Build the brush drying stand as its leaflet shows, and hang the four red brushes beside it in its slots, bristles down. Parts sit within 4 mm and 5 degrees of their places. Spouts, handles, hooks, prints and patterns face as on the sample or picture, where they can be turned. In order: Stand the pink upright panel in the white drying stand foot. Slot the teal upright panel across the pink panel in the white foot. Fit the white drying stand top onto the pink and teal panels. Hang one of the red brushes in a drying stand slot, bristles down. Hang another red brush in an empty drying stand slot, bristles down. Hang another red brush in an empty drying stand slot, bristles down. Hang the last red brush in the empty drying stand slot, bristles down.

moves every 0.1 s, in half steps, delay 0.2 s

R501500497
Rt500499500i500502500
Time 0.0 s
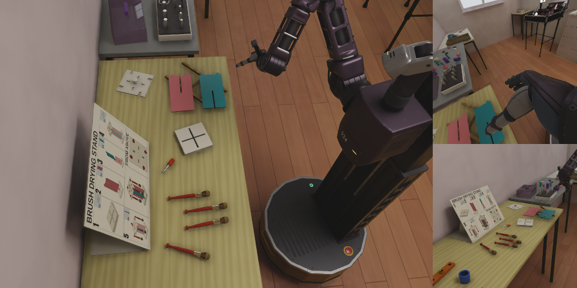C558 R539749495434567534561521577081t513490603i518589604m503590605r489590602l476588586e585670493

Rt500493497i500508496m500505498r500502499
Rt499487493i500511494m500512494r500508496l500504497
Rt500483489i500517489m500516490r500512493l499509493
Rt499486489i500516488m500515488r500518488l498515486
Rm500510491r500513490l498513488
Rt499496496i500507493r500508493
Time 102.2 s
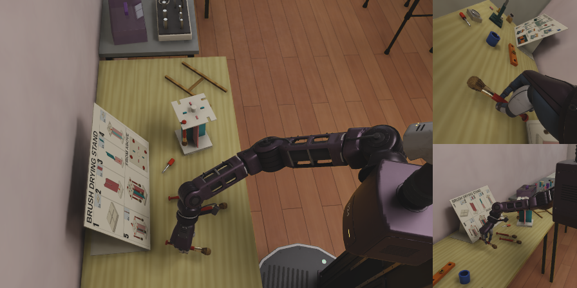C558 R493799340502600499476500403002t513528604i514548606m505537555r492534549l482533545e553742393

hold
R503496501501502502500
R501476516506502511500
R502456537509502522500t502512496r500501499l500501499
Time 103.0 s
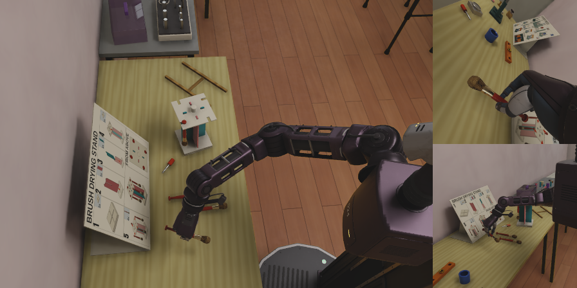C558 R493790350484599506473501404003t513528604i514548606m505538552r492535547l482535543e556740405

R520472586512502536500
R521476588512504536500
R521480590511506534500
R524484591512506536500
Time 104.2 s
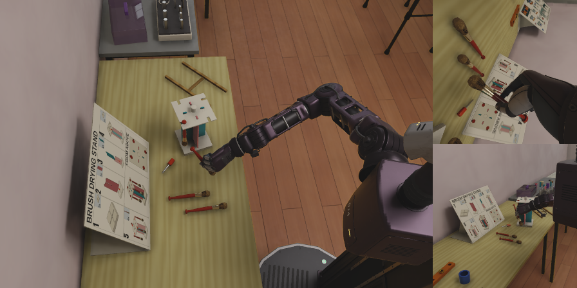C558 R504778407424555536458503409003t513528604i514548606m505538552r492535547l482535543e602735440

R518510568518512534500t503512496r500501499
R516512562518512534500
R516516554520512534500
R513520544518512534500
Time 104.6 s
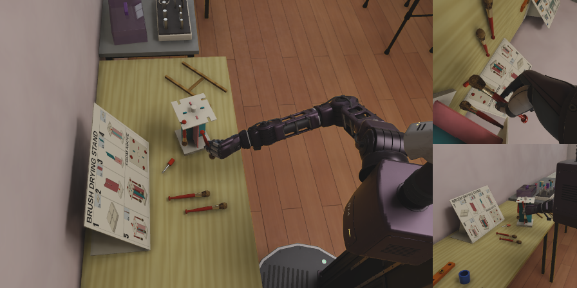C558 R508778422417530547451502413003t514528604i514548606m505538552r492536547l482535543e616744436

R510522530516510530500
R506520519513508525500
R503512508507504515500t500511496
hold
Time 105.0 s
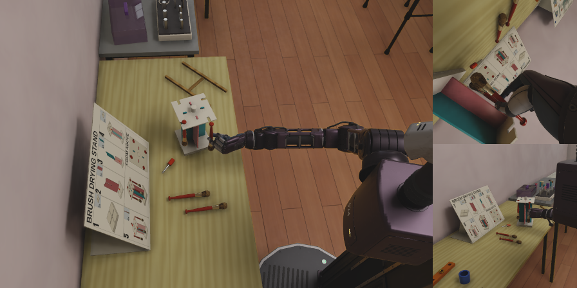C558 R511782432417503555445500417003t515528604i514548606m505538552r492536547l482535543e623762417

hold
R499498498
hold
hold
hold
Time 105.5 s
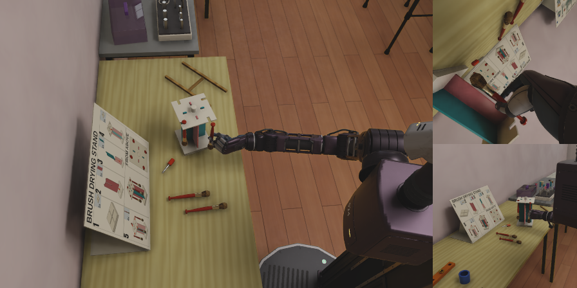C558 R511782432417500556444499417003t514528604i514548606m505538552r492536547l482535543e623763415

hold
R497498499
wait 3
R497498503504500501500
R492496509506500500500
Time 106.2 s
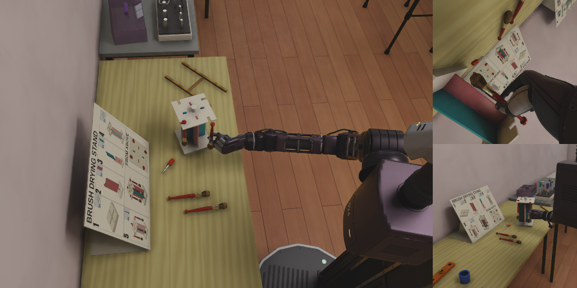C558 R510782432417500556444499417003t514528604i514548606m505538552r492536547l482535543e623763415

R488496515506500500500
R489498516506500500500
R491498518
R492498515
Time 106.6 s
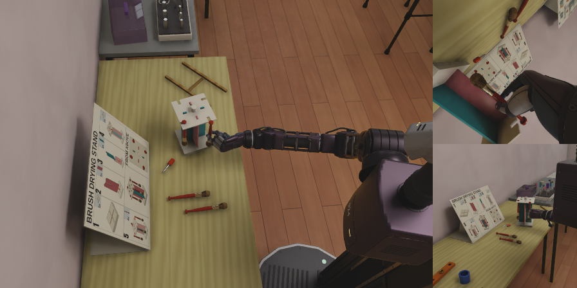C558 R509782435417498556444502417003t514528604i514548606m505538552r492536547l482535543e621763416

R494500513
R494500513
R496502508
R497504503
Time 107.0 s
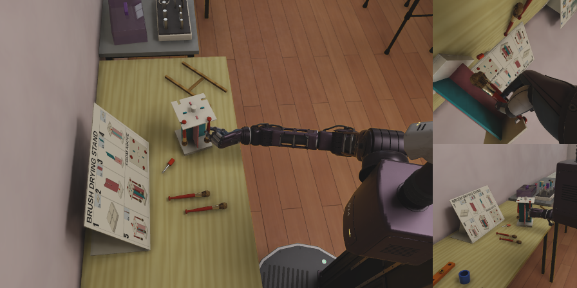C558 R507782438417498556444503417003t514528604i514548606m505538552r492536547l482535543e619762417

R498504501
hold
hold
Rt500508498i501490497
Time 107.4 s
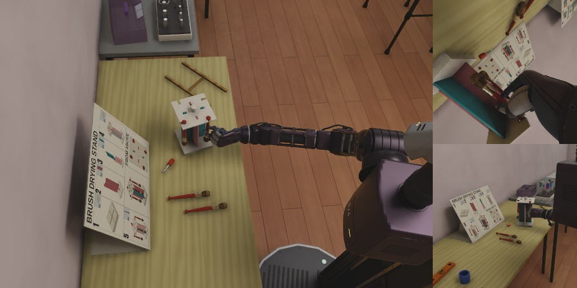C558 R507782440417498556444503417003t514528604i514548606m505538552r492536547l482535543e618762418

Rt500503499i500497499
Rt500499500i500501500
Rt500497500i500503500
Rt500495500i500505500
Rt499493500i499509499m500499504r500499503l500500502
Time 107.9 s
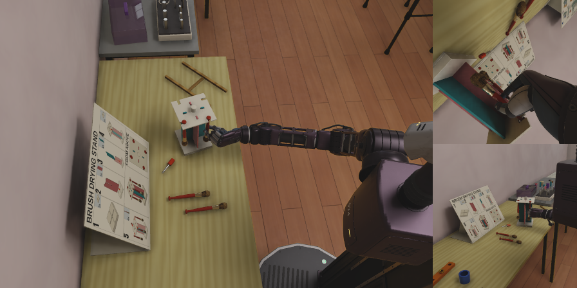C558 R507782440417498556444503417005t514526604i513549606m505538552r492536547l482535543e618762418

Rt499497500i499506499l500499503
Rt499500500m500499506r500498506l500498505
Rm500500504r500499503l500499503
Rm500501503l500500503
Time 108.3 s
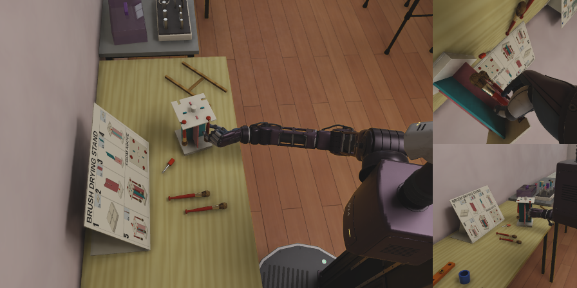C558 R507782440417498556444503417014t513521604i513557605m505537556r492535549l482534545e618762418

Rm500501503r500500502
Rm500500502
Rl501500501
Rm500500501r500500502
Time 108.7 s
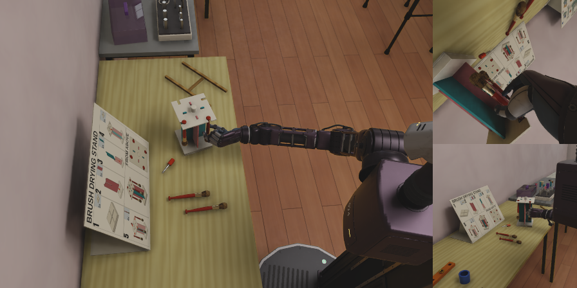C558 R507782440417498556444503417013t513522604i513557605m505537560r492534553l481533548e618762418

Rm500500501
Rl500499501
Rm500500501
hold
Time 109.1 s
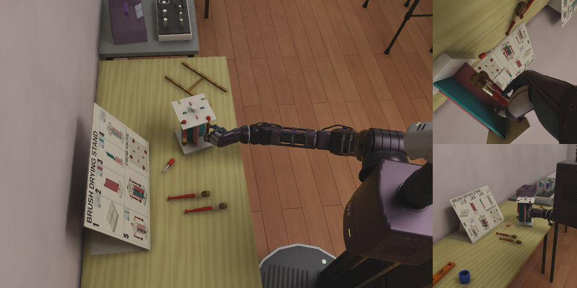C558 R507782440417498556444503417013t513522604i513557605m505537561r492534555l482533549e618762418

hold
hold
hold
hold
